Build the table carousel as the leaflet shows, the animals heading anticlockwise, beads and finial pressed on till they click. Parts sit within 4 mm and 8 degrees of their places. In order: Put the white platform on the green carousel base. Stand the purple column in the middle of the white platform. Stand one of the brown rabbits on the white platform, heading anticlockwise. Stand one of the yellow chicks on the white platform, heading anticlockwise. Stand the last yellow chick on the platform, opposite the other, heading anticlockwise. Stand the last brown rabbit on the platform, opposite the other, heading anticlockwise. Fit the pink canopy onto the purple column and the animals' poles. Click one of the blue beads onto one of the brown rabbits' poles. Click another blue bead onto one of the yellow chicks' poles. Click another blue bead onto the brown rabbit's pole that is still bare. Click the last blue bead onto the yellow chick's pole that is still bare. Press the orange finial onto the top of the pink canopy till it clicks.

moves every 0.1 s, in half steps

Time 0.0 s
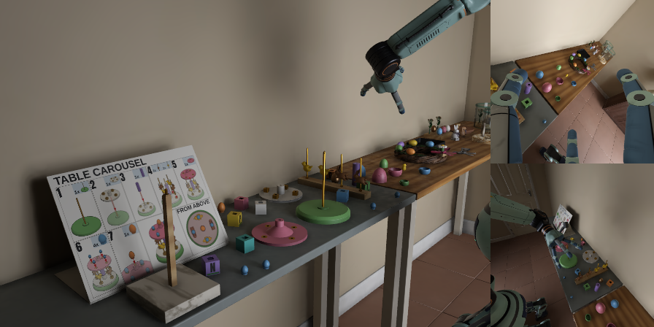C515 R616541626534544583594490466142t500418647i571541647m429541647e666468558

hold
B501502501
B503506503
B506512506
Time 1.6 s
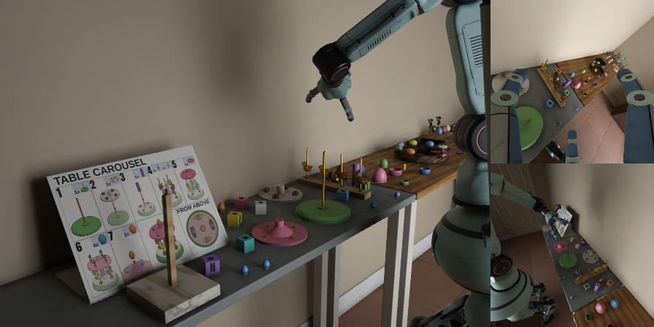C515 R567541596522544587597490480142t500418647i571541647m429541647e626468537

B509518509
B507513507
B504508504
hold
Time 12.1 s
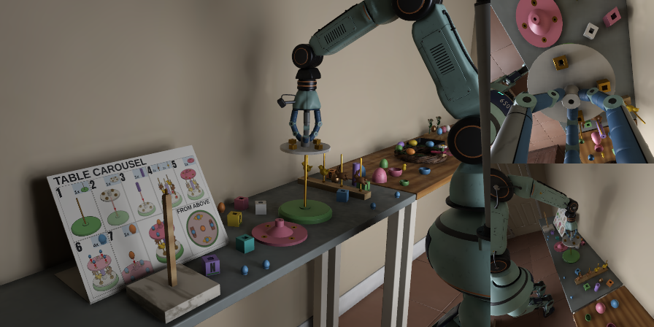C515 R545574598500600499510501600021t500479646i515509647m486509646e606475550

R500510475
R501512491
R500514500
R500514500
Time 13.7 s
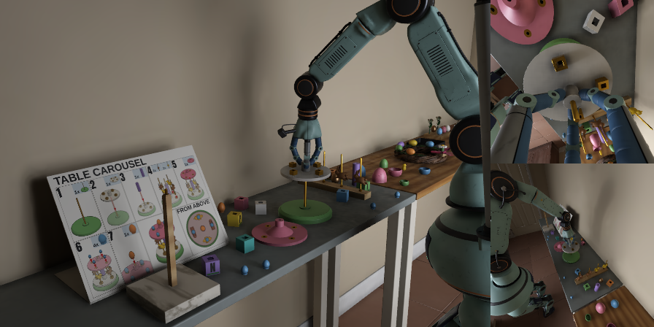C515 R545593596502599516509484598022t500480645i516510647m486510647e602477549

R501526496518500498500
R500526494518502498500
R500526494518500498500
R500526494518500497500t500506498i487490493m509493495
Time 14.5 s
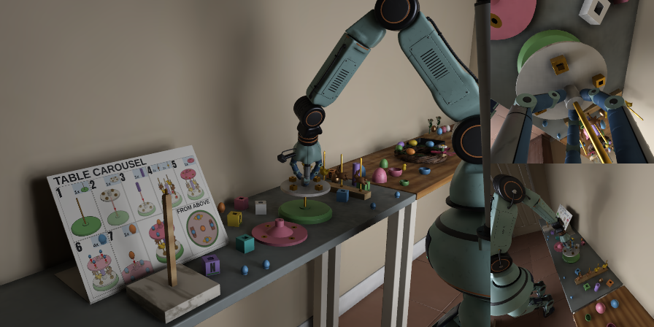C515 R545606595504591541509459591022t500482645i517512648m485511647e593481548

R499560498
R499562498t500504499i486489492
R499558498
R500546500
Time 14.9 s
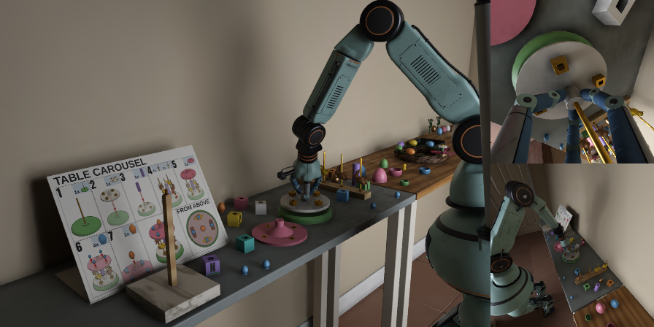C515 R545620595504590543508457590023t500481645i517513648m485511647e585488551

R500530500
R500516500
hold
R501504502500500500500
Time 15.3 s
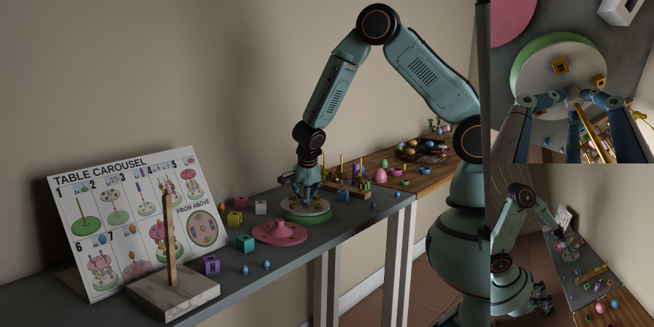C515 R545622594504590543508457590023t500481645i516513648m485511647e583490552

R501504502
Ri486488492m511493495
hold
R501504502500494500500
R503504501500488500500
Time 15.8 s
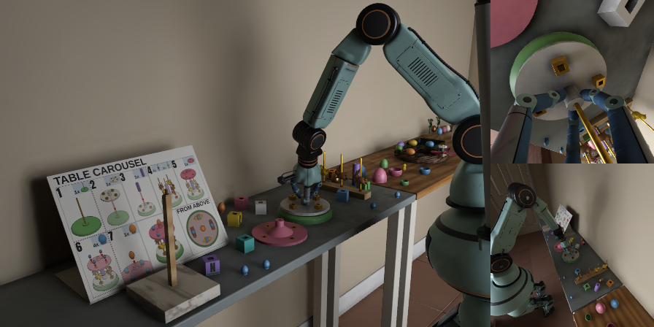C515 R545622594503590543507457590023t500481645i516513648m485511647e583490552

R503504501500490500500
hold
R501504502t500504499i486487491m511494494
hold
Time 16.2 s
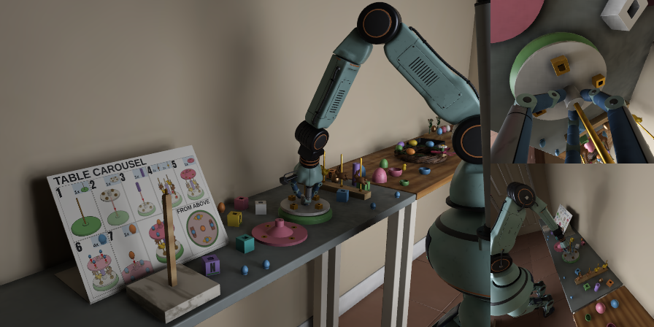C515 R545622594501590543503457590023t500481645i516513648m485511647e584489552

Rt500503499i489490494m509496496
Rt500501500i496497498m503498499
Rt500499500i501501500m499500500
Rt500497500i502501500m497501500
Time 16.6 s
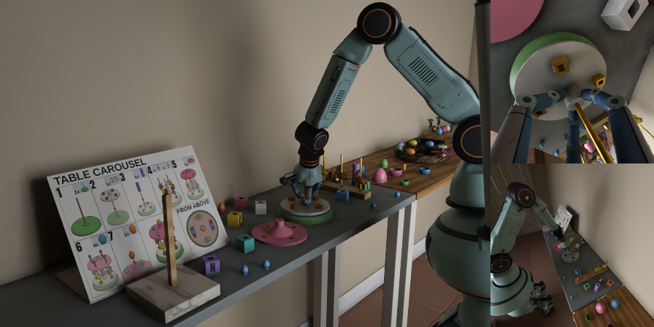C515 R545622594501590543503457590025t500480645i518514648m485512647e583490552

Rt500495500i504502500m495502500
Rt500492501i507502499m491503500
R501500502t500493501i505500499m493502500
Rt500492501i503499499
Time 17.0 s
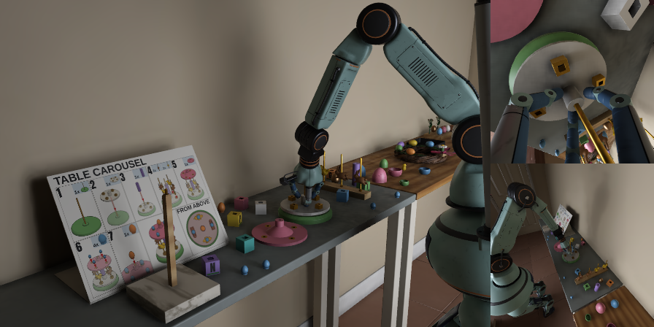C515 R545622594501590543503457590036t500476645i523516647m478514647e583490552

Rt500492502m499500500
Rt500492503i500499500
Rt500492503
Rt500491503
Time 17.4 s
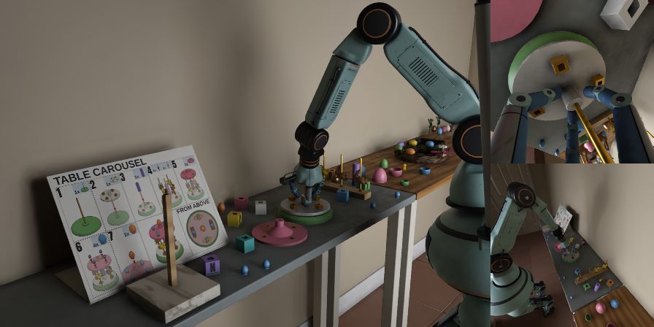C515 R545622595501590544503456590039t500473645i524514647m476515647e583490552

hold
R500502500t500490503m500499500
R500486494
R500470487t500490503
R499458484500500500500t500499501
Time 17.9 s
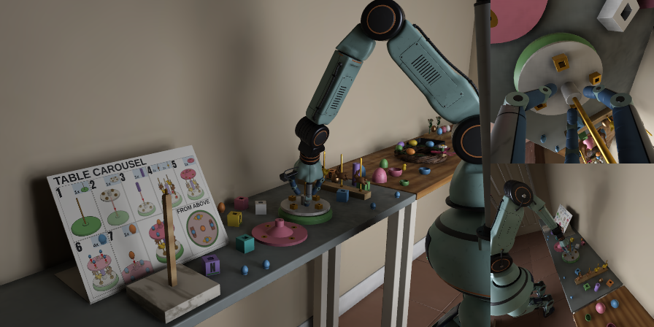C515 R545617593501590544503456590045t500464648i524514647m476514647e586487550

R501452483t500507499
R501450483t500508498
R500450481
R500446481
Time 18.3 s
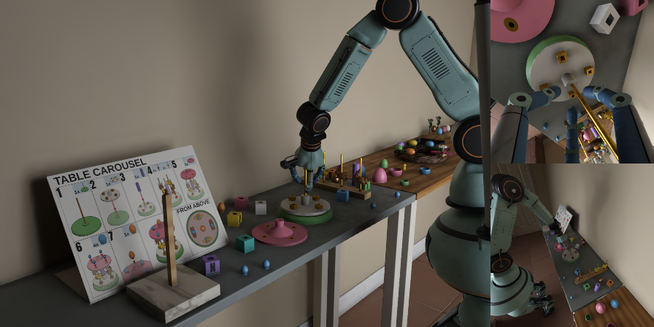C515 R545606589501590544503456590040t500472647i524514647m476514647e593481545

R507446483t500501500
R529456485498500501500
R551470490496500501500
R570480497496500501500
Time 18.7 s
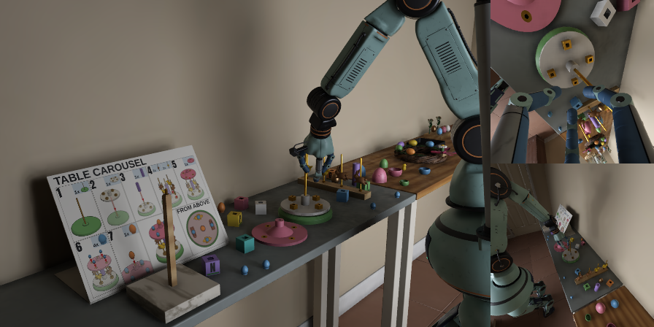C515 R553598586500591542503458590039t500472647i524514647m476514647e603474542

R581488504494498502500
R593490521492498502500
R601490542492498502500
R596490564492498502500
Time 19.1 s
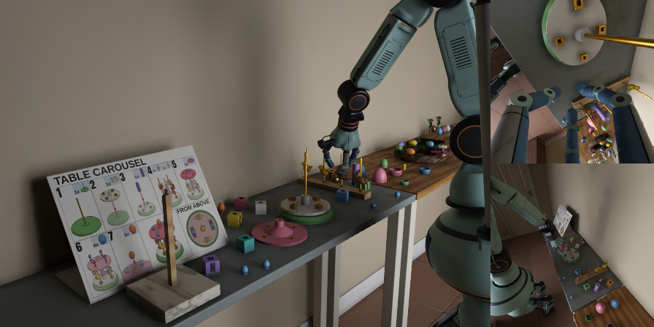C515 R574596592497593537502463593039t500472647i524514647m476514647e618469539

R581490584494498502500
R565490601494498502500
R549490610
R538492614497500499500
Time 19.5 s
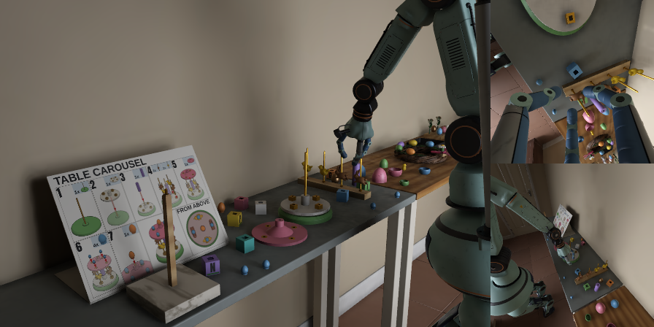C515 R587594613495594533502468595039t500472647i524514647m476514647e621469543

R533494618496498499500
R527498619498498501500
R527500619
R530504616500500500500
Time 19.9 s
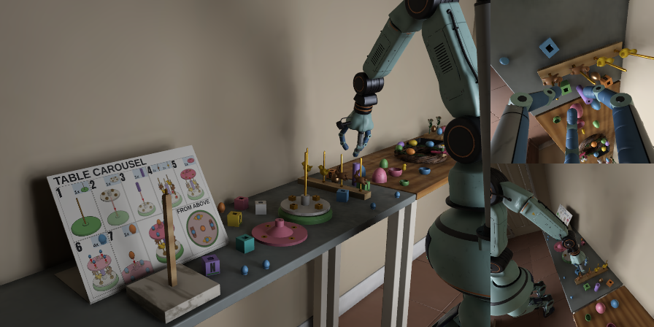C515 R592593636494595530502470595039t500472647i524514647m476514647e618474558

R533510611
R539516597500498500500
R543520577
R541522550500500500500
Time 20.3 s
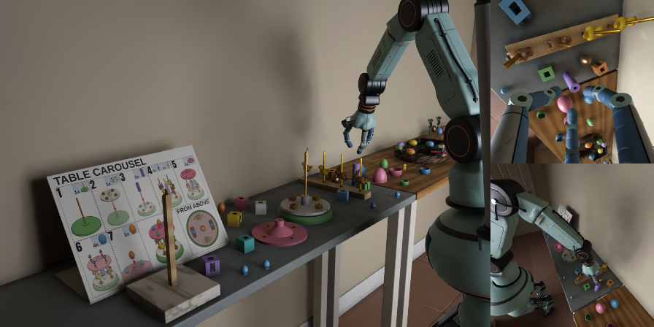C515 R602597658493596529501471596039t500472647i524514647m476514647e619481573

R531518526
R518510509500500500500
R505504503
hold
hold
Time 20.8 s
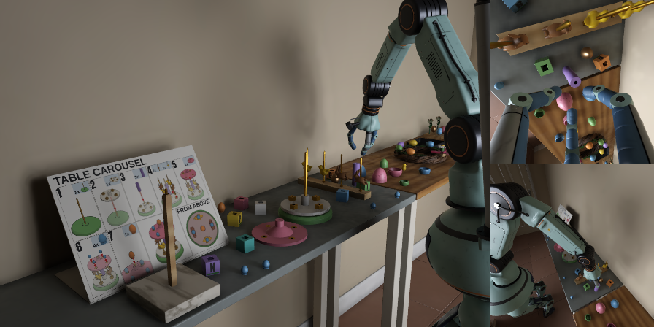C515 R605599660493596528501472596039t500472647i524514647m476514647e620483577

hold
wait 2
R495510506493500498500
R494520514486500496500
R493528523479500494500
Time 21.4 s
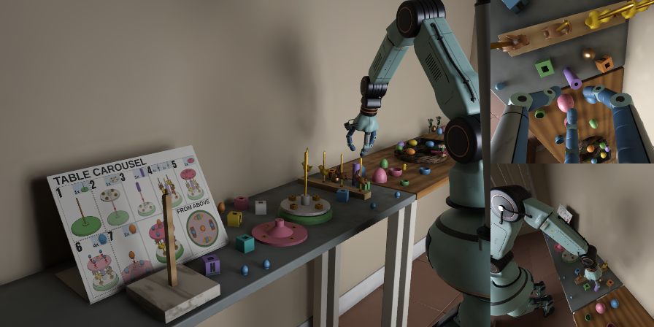C515 R605600661494597525501475597039t500472647i524514647m476514647e619486580

R491534526475500493500
R491540526475500493500
R493540523475500495500
R496540514482500495500
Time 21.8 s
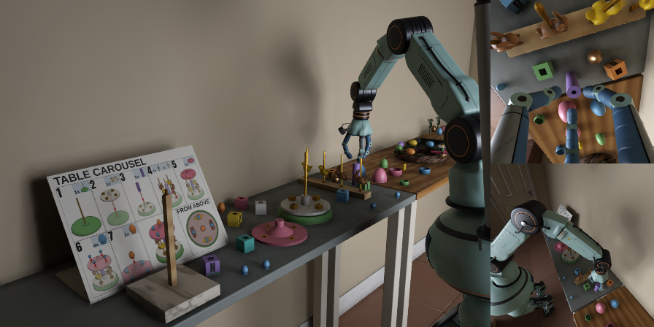C515 R603609667499600504500496600039t500472647i524514647m476514647e617499593

R500540506489500497500
R501536502
R500532500498500501500
R499520498
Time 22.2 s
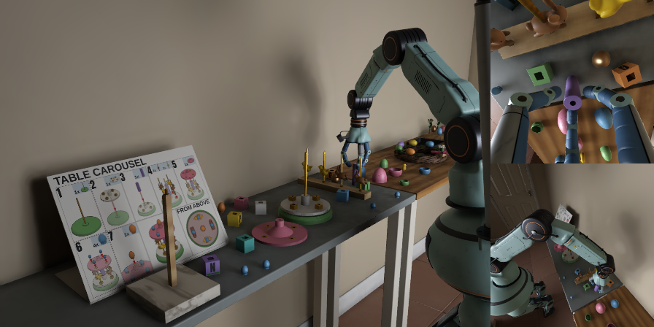C515 R603617667501600499500501600039t500472647i524514647m476514647e616505598

R500506500
hold
hold
Rt500505500i495497500m505497500
hold
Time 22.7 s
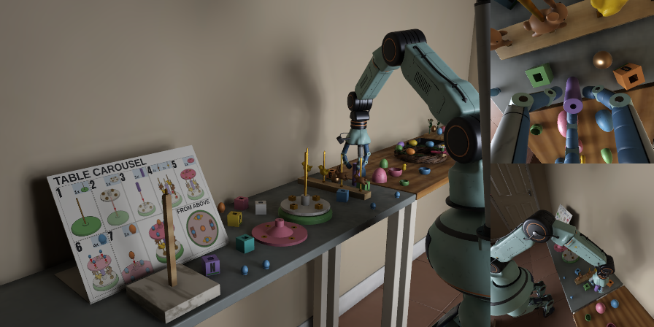C515 R603618667501600499500501600034t500475647i522513647m478512647e616506598

Rt500506500i495497500m506497500
Rt500506500i495497500m506497500
Rt500505500i495497500m506497500
Rt500506499i499499499m502499499
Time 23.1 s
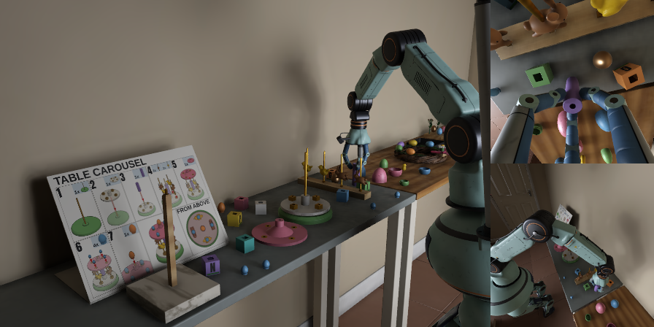C515 R603618667501600499500501600024t500481647i518511648m483510648e616506598

Rt500505497i493496496m507496496
Rt500509495i486492492m514492492
Rt500512494i481489490m519489489
Ri482490491m518490490
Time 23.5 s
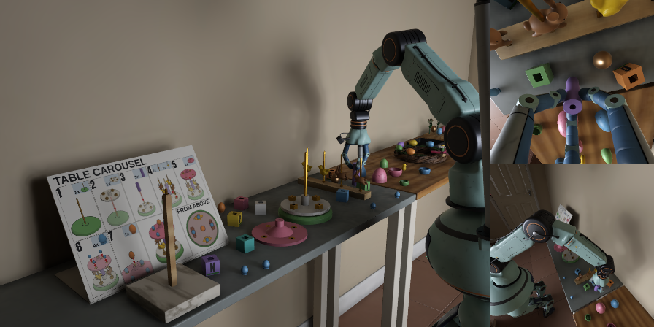C515 R603618667501600499500501600021t500482646i517509646m484509647e616506598

Ri483491491
hold
hold
R500480500
R497456499
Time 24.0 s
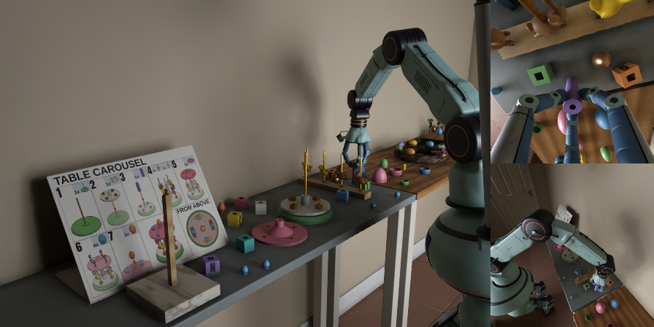C515 R603615667501600499500501600021t500482646i517509646m484509647e616505598

R484434497
R467422494500498500500
R444418482
R427420468
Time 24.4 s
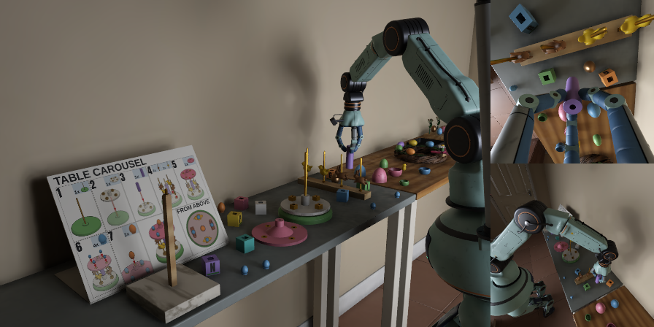C515 R596600666501600499499501600021t500482646i517509646m484509647e614498591

R418426452
R416434438
R420442427500498500500
R427448420
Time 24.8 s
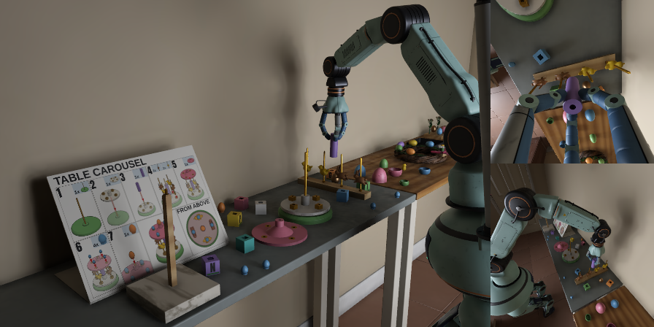C515 R578585653501600500499500600021t500482646i517509646m484509647e609489579

R432454410498498501500
R436456405498496501500
R440458402498496501500
R443460398498496501500
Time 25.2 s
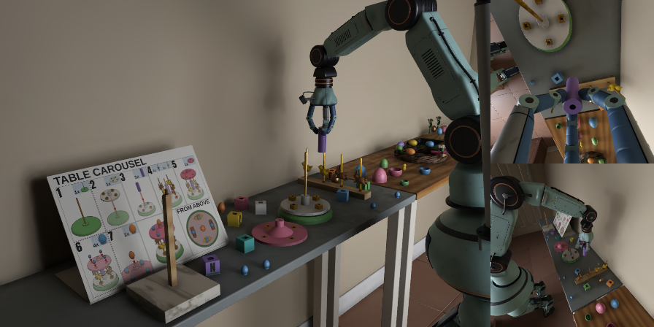C515 R564575632501600500497500600021t500482646i517509646m484509647e607481565

R447460397498494501500i483492491m518492490
R449460399498494501500
R454462407498496501500
R458464421498496501500
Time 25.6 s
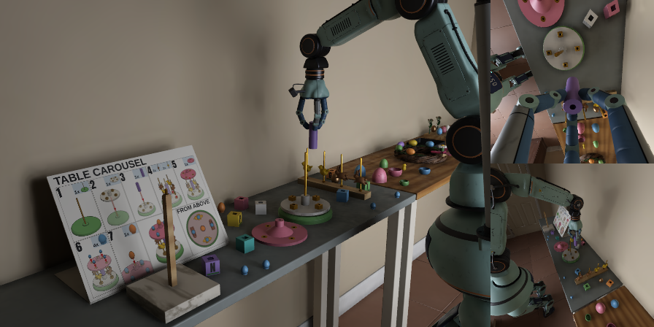C515 R552565608501600501492500600021t500482646i517510646m484509646e609475552

R467474443
R476484464
R486492483
R496498495
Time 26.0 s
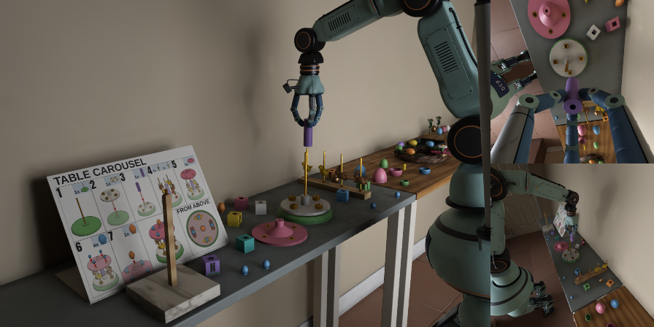C515 R547562601501600500492500600021t500482646i517510646m484509646e610473548

hold
hold
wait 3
R493502485
R487506471i482493491
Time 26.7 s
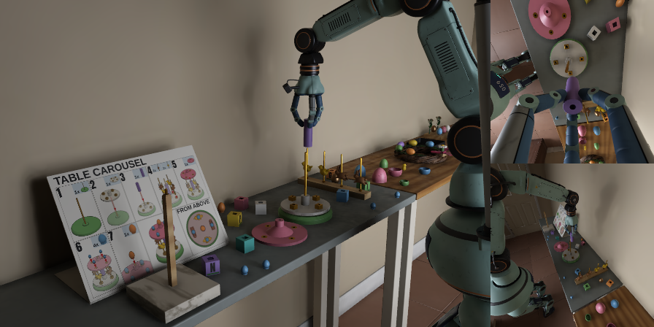C515 R547563600501600500492500600021t500482646i517510646m484509646e610473548

R488508468
R490510474
R494512487
R499514496
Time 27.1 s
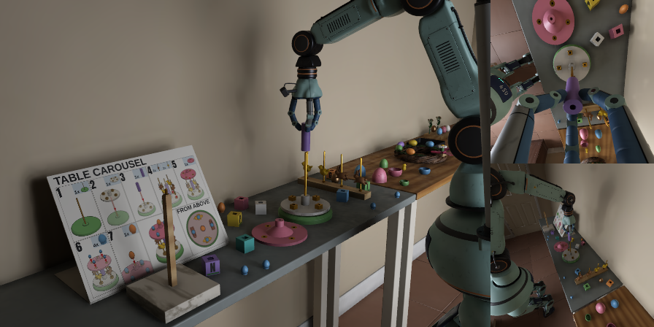C515 R545565595501600500492500600021t500482646i517510646m484509647e610473546

R500514500497500499500
R500514500
R500508500500500500500
R500502500
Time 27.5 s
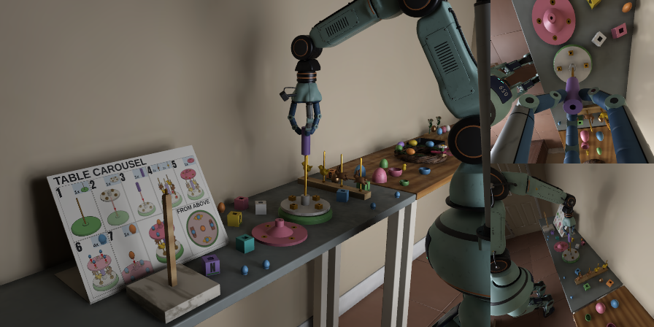C515 R545567595502600499492501600021t500482646i517510646m484509647e609474547

hold
hold
R500518500m519493491
R500540500
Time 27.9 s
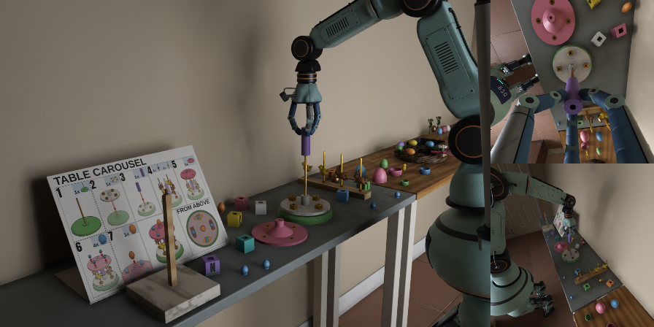C515 R545569595502600499492501600021t500482646i517510646m484509647e608474547

R500556500
R500566500
R500568500
R500570500
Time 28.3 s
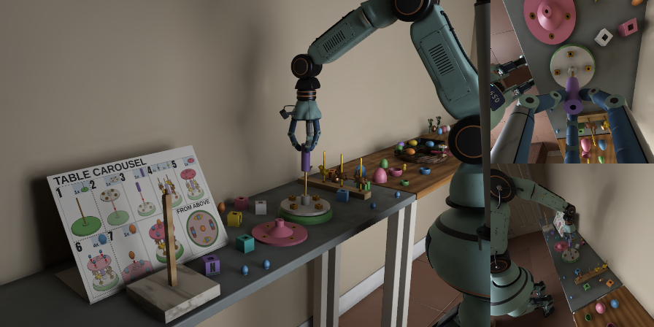C515 R545583595502600499492501600021t500483646i517510646m484510647e604476551

R500570500
R500566500
R500554500
R500540500
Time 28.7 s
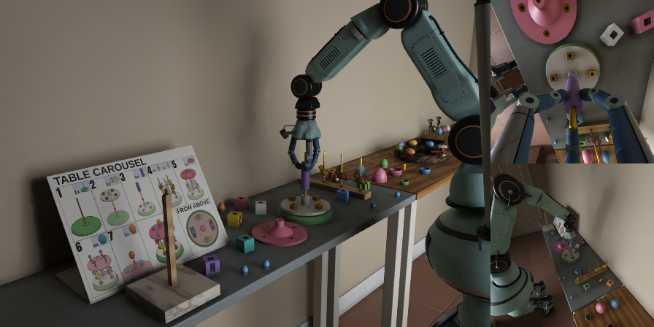C515 R545597594502600499491501600021t500483646i517510646m484510647e599481555

R500530500
R500520500
R500510500
hold
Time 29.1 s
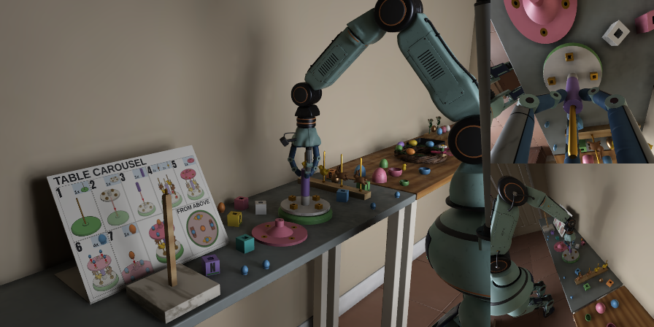C515 R545601594502600499491501600021t500483646i517510646m484510647e597482556

hold
Rt500509496i487494494m515494493
Rt500503499i495498498m505498498
Rt500499500i501500500m499501500
Rt500497500i502501500m497502500
Rt500495500i504502500m496502500
Rt500494500i504502500m496502500
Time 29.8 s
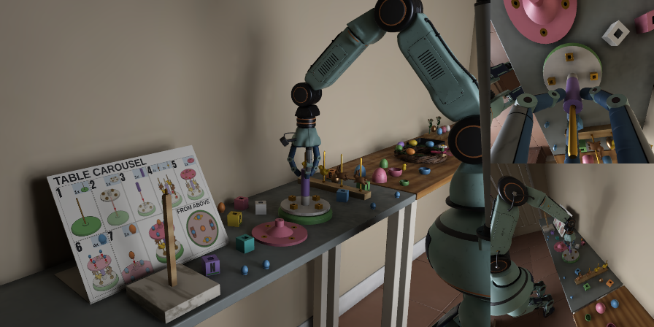C515 R545601594502600499491501600028t500479646i519512647m481512647e597482556

Ri503501500
Ri501500500
hold
hold
R500480500
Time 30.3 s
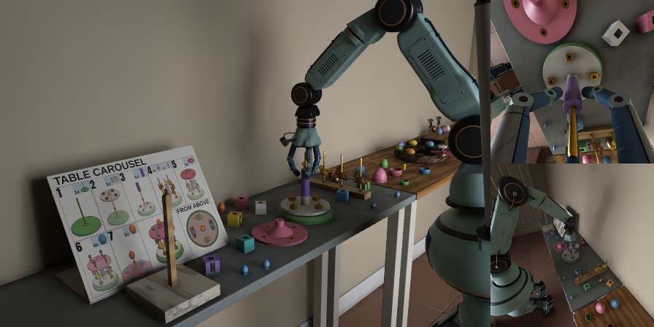C515 R545601594502600499491501600035t500475646i522513647m478513647e597482556

R500460500
R500450500
R500448500
R500446500
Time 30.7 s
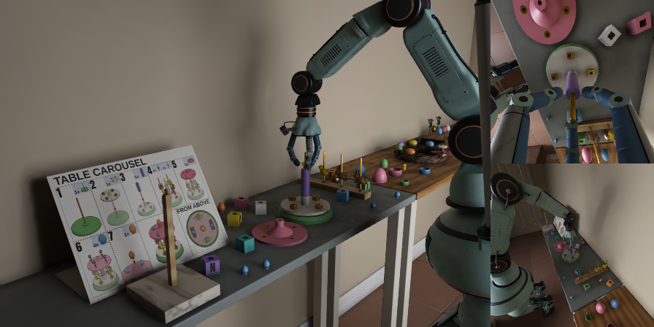C515 R545593594501600499491501600035t500475646i522513647m478513647e601479553

R500444500
R503440501502502499500
R513436507504504501500
R543448524508506504500
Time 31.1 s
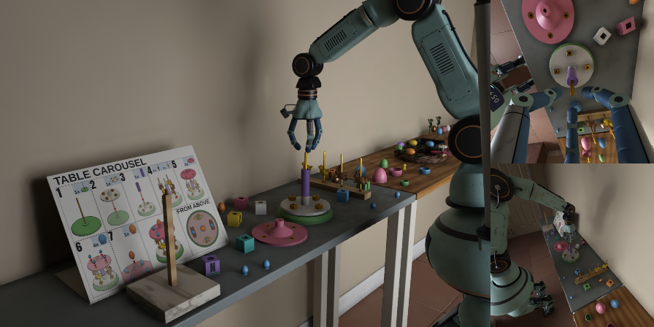C515 R545580595501600501493500600035t500475646i522513647m478513647e607475549

R576470543512508505500
R597496555514510504500
R603516560514512506500
R603530560514512506500
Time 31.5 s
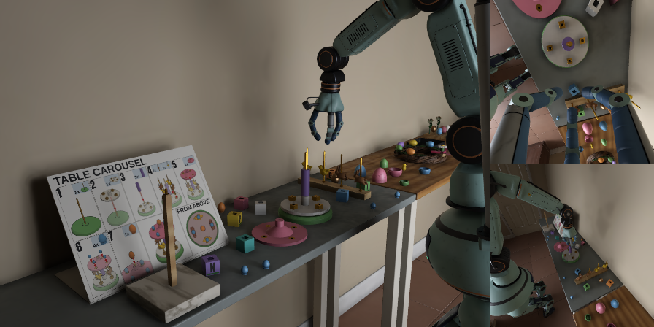C515 R565576606497599510501490599035t500475646i522513647m478513647e617470545

R602536558514512506500
R603538560514512506500
R600538559514510506500
R593532555514510506500
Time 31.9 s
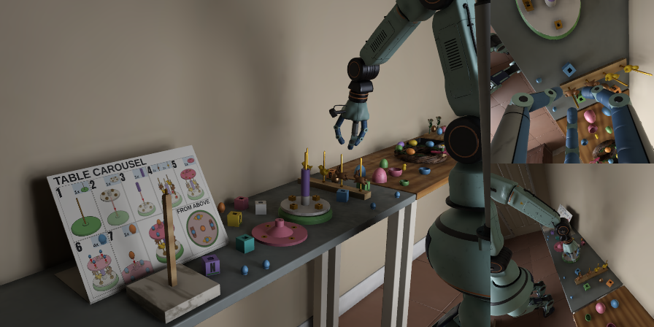C515 R584583618493598519509482598035t500475646i522513647m478513647e622469546

R582526548512510505500
R563520535509506503500
R543512524507504502500
R521506512
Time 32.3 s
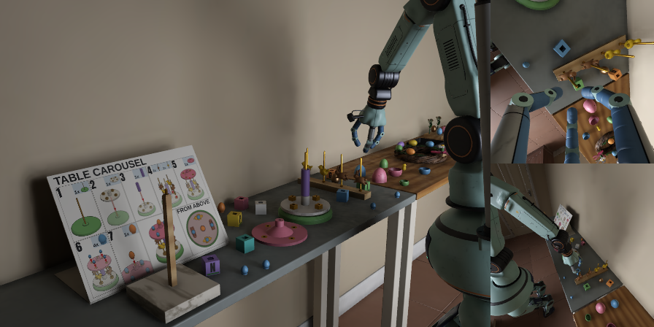C515 R600588627490596527515475596035t500475646i522513647m478513647e624470548

hold
hold
R500500500
hold
hold
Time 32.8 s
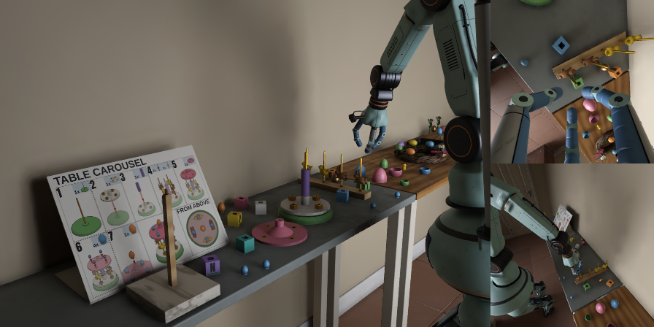C515 R601589628490596528516474595035t500475646i522513647m478513647e624470549

hold
R497506505493500498500t500504500i496498500m505497499
R493512513486500494500
R491518519479502492500t500504500i496498500m505497500
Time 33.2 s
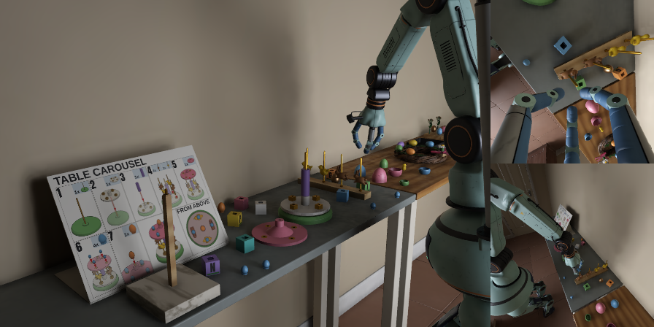C515 R601590629493598521515481597027t500478646i519511647m482511646e622471553

R490520522476502491500t500504500i496497500m504498500
R490524522474500489500t500501500i498499499m502499499
R490526520474500489500t500505498i492496496m507496496
R493530513481500491500t500502500i497498499m503498499
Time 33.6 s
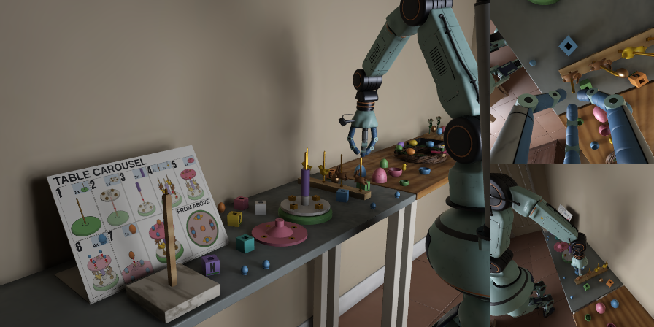C515 R599595633500600503515497599019t500481646i515509645m485508645e618478566

R496532508488500495500t500506498i493496497m507496497
R499534503493502498500t500509496i489494494m511494494
R500534500t500501500i500500501m500500501
R500520500t500495503i507504504m493504504
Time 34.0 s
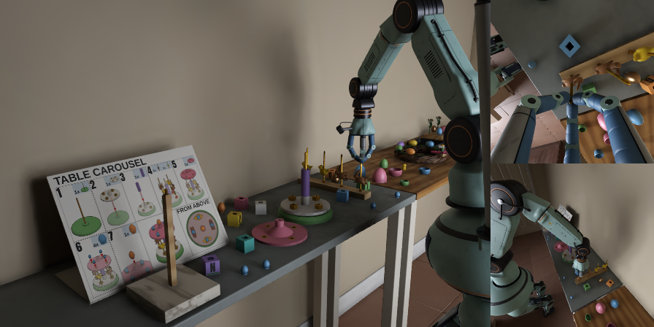C515 R599603634503600497516503599006t500487644i509505643m492505643e615482573

Rt500494503i509505505m490505505
Rm495503503
Ri502501501m498501501
Rt500501500
